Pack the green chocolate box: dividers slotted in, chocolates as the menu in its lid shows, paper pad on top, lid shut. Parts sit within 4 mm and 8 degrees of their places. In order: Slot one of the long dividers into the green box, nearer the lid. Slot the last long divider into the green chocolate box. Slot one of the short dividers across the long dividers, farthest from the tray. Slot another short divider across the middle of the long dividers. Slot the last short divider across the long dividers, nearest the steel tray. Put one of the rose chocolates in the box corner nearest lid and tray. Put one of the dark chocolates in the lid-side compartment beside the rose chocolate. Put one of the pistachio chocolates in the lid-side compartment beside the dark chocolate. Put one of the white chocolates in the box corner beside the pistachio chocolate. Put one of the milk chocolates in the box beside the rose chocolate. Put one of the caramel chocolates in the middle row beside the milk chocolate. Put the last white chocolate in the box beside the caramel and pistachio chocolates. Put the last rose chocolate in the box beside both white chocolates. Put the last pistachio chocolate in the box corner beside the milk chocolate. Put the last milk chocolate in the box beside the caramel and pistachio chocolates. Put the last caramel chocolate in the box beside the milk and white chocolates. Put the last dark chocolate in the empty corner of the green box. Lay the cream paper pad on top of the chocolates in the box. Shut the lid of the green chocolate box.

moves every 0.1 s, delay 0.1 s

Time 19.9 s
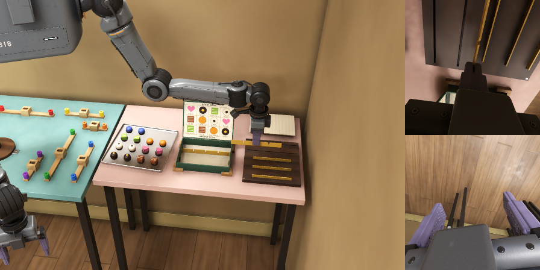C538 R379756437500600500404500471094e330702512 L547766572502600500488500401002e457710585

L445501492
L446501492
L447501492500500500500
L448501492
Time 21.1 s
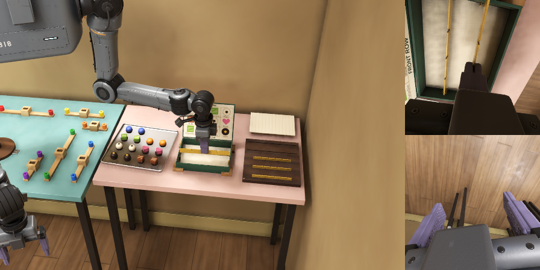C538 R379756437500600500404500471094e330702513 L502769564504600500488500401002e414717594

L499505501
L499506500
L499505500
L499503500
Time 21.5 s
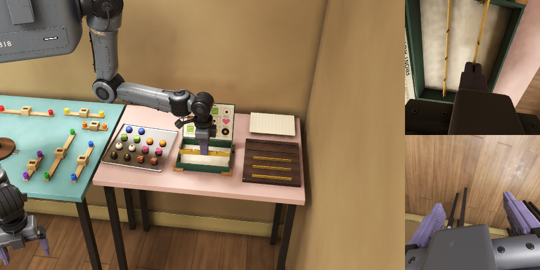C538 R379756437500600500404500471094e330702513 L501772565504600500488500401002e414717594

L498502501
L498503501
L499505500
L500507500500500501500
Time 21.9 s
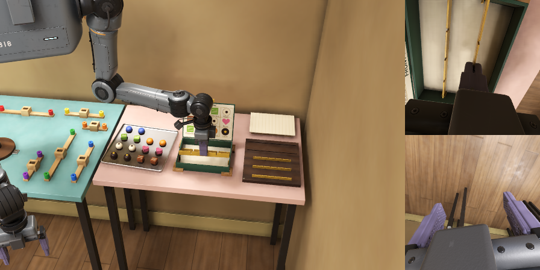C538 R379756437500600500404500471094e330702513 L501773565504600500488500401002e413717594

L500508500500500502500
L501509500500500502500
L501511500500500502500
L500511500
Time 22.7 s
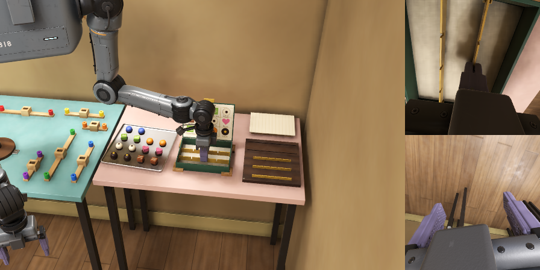C538 R379756437500600500404500471094e330702513 L501780565500600500488500401002e415717592

L500500500501500500513
hold
L500500500500500500500
hold
hold
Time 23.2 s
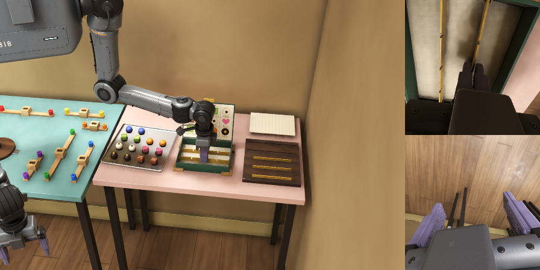C538 R379756437500600500404500471094e330702513 L501780565500600500488500401014e415717592

hold
hold
hold
hold
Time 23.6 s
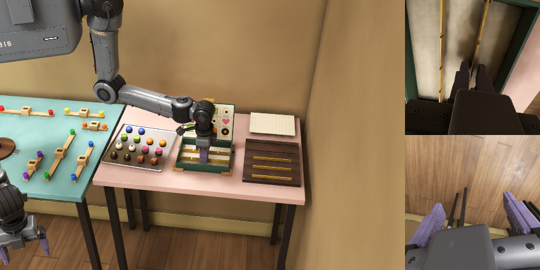C538 R379756437500600500404500471094e330702513 L501780565500600500488500401015e415717592

hold
hold
hold
hold
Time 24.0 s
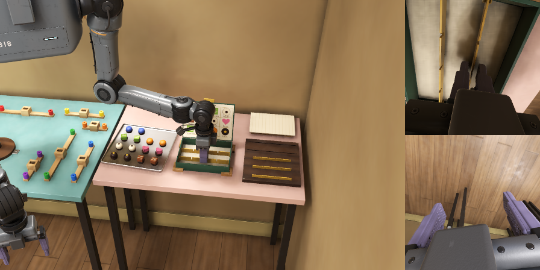C538 R379756437500600500404500471094e330702513 L501780565500600500488500401015e415717592

hold
hold
hold
hold
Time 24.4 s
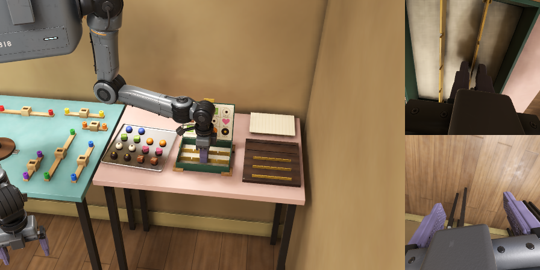C538 R379756437500600500404500471094e330702513 L501780565500600500488500401015e415717592

L501486500
L503474500500500500507
L512474500
L523481501
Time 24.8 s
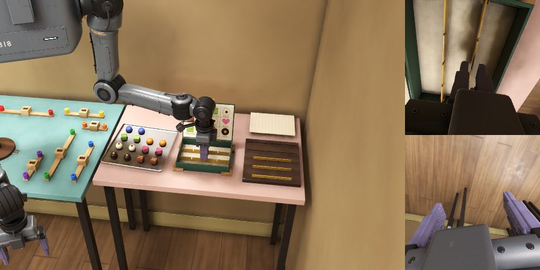C538 R379756437500600500404500471094e330702513 L502774565500600500488500401015e415717593

L536488501
L546493501
L551495501
L551496501
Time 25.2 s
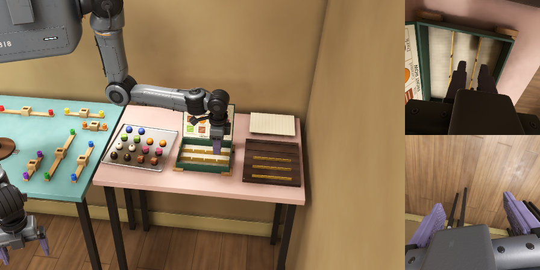C538 R379756437500600500404500471094e330702513 L516768565500600500488500401022e429717589

L551496501
L551496501
L550495501
L547496501
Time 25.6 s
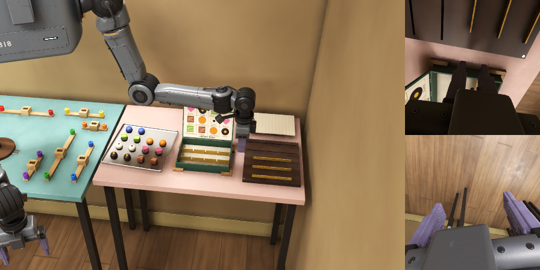C538 R379756437500600500404500471094e330702513 L539767566500600500488500401022e450713584

L537497501
L525497501
L511499501
L503500500
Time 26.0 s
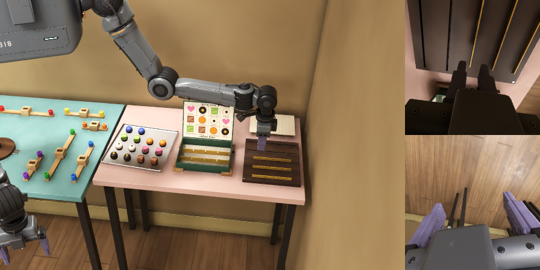C538 R379756437500600500404500471094e330702513 L555765566500600500488500401022e466705582

hold
hold
L511510498
L522520497
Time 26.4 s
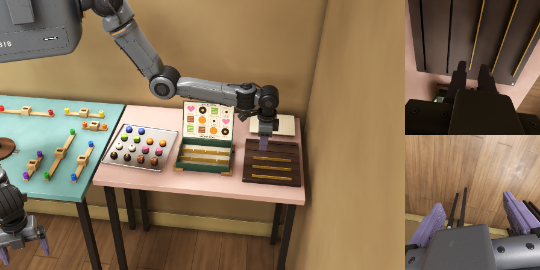C538 R379756437500600500404500471094e330702513 L556765566500600500488500401022e467704581

L523522497
L517522497
L508523498
L503520499
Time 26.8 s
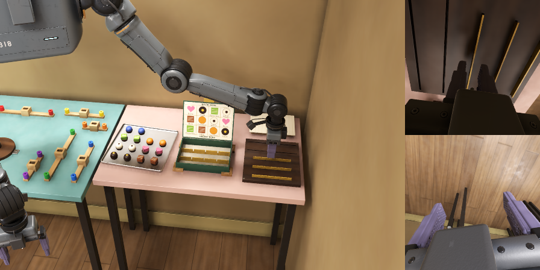C538 R379756437500600500404500471094e330702513 L565775565500600500488500401022e478696579

L501512500
hold
hold
L501500500500500500478
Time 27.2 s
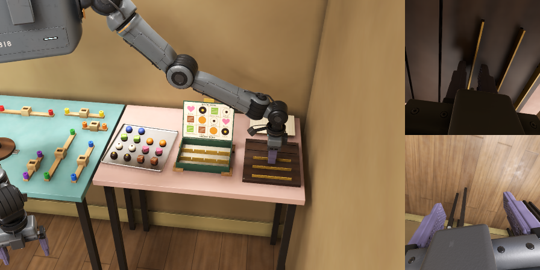C538 R379756437500600500404500471094e330702513 L565780565500600500488500401022e482692579

hold
hold
hold
hold
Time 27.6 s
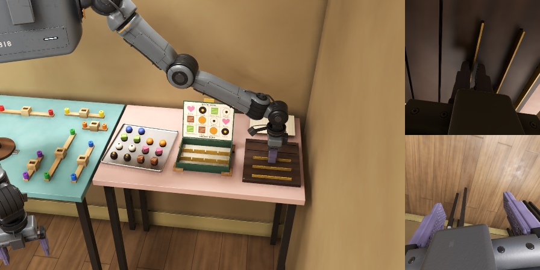C538 R379756437500600500404500471094e330702513 L566780565500600500488500401005e482692579

hold
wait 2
L499492500500498500500
L499483500500495500500
L499478500500490500500
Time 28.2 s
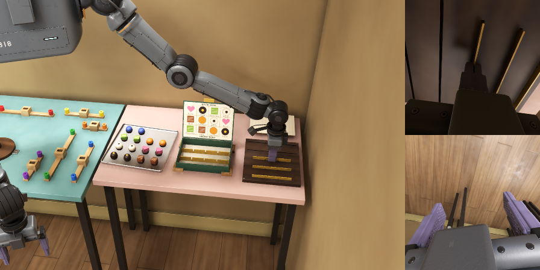C538 R379756437500600500404500471094e330702513 L565779565500600500489500401001e481693579

L499477500500485500500
L496480500500482500500
L492484501501482500500
L486491501501482500500
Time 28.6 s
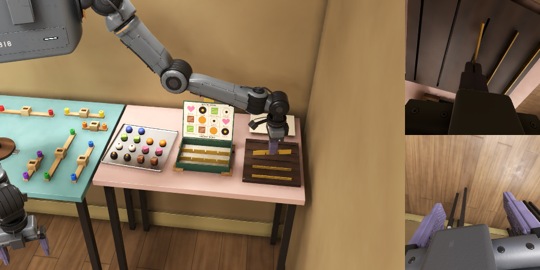C538 R379756437500600500404500471094e330702513 L565769565500600500509500400001e476697578

L481496502501482499500
L477499502500482500500
L475500503500482500500
L476500503501483500500
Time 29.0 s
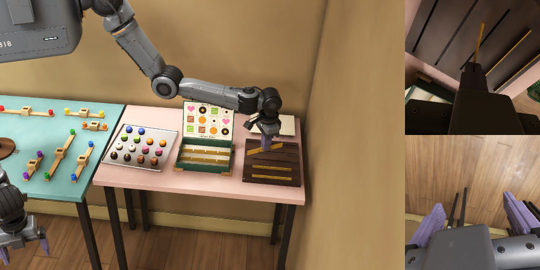C538 R379756437500600500404500471094e330702512 L557766566501600501536500407001e468703579

L475500502501483500500
L475500502500482500500
L476501503500482500500
L476501503501482500500
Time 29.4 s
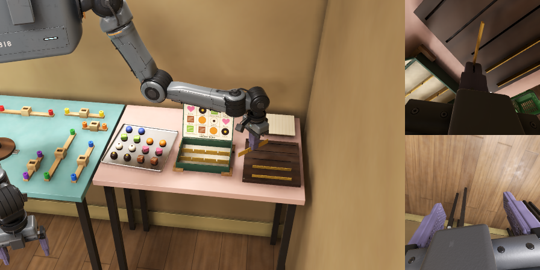C538 R379756437500600500404500471094e330702512 L546766567501600502560501420001e458709583

L476500502501483500500
L475500502500483500500
L476500503500482500500
L476501503501482500500
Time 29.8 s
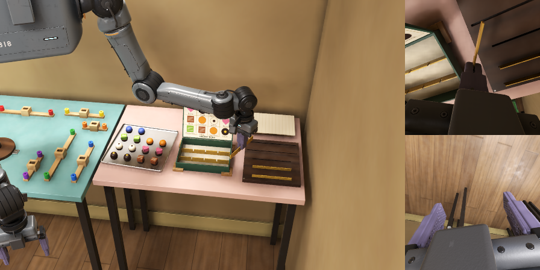C538 R379756437500600500404500471094e330702512 L535766568501600502579501439001e450713587

L476500502501482500500
L475500502500482500500
L475500503500483500500
L476501503500483500500
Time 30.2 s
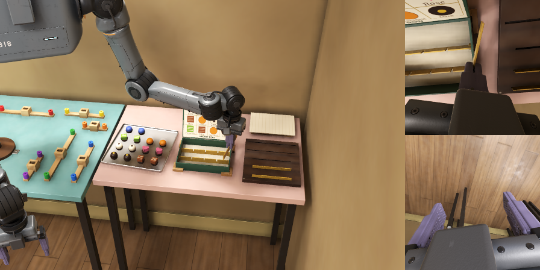C538 R379756437500600500404500471094e330702512 L524766569501600504593500463001e443715594

L478502502500484500500
L484506501500488500500
L491510501501493500500
L496507500
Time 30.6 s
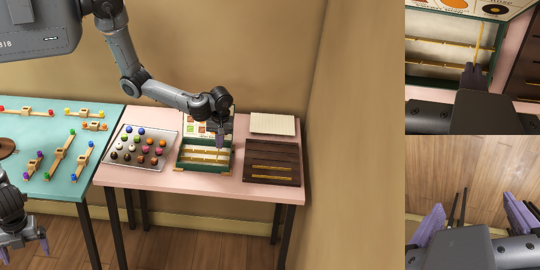C538 R379756437500600500404500471094e330702513 L515767570501600504599500485001e437716600

hold
hold
L500504500
L499507500
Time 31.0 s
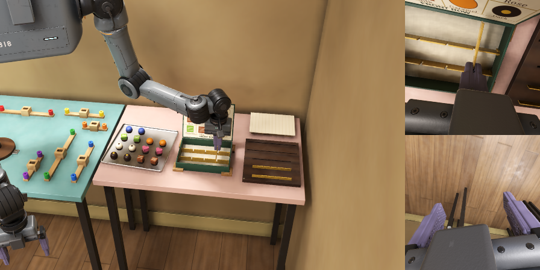C538 R379756437500600500404500471094e330702513 L514769570501600504599500488001e437716599

L499507499
L500505500
L500503499
L500501497
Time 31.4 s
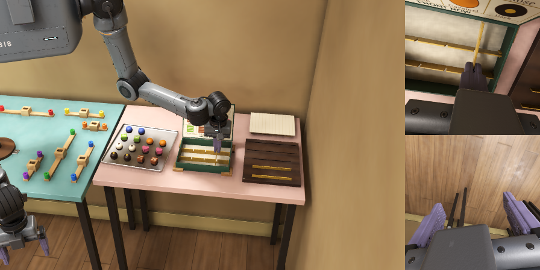C538 R379756437500600500404500471094e330702513 L514772570500600504599500488001e435716597

L500503498
L501505499
L500507500498500500500
L500508501497500500500
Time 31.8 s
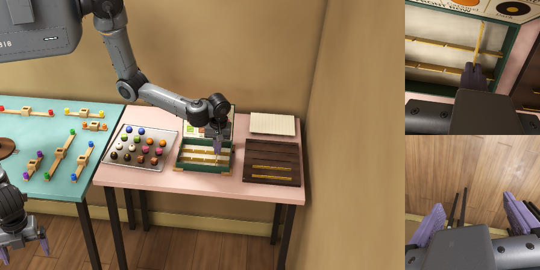C538 R379756437500600500404500471094e330702513 L514773569501600505599500488001e435716595

L500510501497500500500
L500510501498500500500
L500511500
L500510500
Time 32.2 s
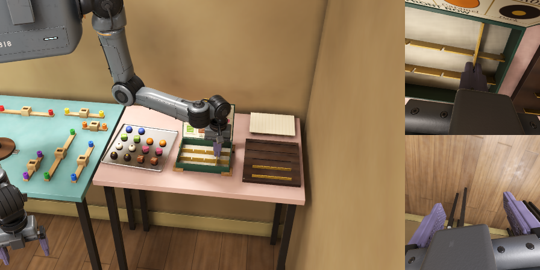C538 R379756437500600500404500471094e330702513 L514777569500600500599500488001e432717588

L500507500500500500500
hold
hold
hold
